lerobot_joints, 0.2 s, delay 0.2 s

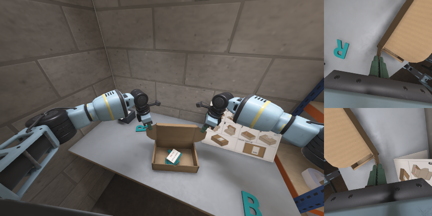R joints 89 33 -87 77 90 -78 -29, 546 -173 201, 4 20 -98, 95 -30 -2, 2. L joints 86 29 -82 80 84 -81 -17, 533 130 199, 6 -19 -98, -92 -39 2, 2. Torso joints 519. Base. Camera 95 10 660, 81 9 -58, 11 -99 0
{"right_j1.pos": 89.0, "right_j2.pos": 32.6, "right_j3.pos": -86.7, "right_j4.pos": 76.6, "right_j5.pos": 90.4, "right_j6.pos": -78.0, "right_j7.pos": -29.3, "right_grip.pos": 2, "left_j1.pos": 85.5, "left_j2.pos": 28.8, "left_j3.pos": -81.8, "left_j4.pos": 80.0, "left_j5.pos": 84.2, "left_j6.pos": -80.5, "left_j7.pos": -17.1, "left_grip.pos": 2, "t1.pos": 519.2, "forward.pos": 0.0, "left.pos": 0.0, "turn_left.pos": 0.0}

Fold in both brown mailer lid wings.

{"right_j1.pos": 88.7, "right_j2.pos": 34.9, "right_j3.pos": -87.1, "right_j4.pos": 84.7, "right_j5.pos": 84.8, "right_j6.pos": -75.7, "right_j7.pos": -5.0, "right_grip.pos": 0, "left_j1.pos": 85.0, "left_j2.pos": 30.0, "left_j3.pos": -82.0, "left_j4.pos": 86.9, "left_j5.pos": 78.7, "left_j6.pos": -80.0, "left_j7.pos": 6.5, "left_grip.pos": 0, "t1.pos": 519.1, "forward.pos": 0.1, "left.pos": 0.1, "turn_left.pos": 0.0}
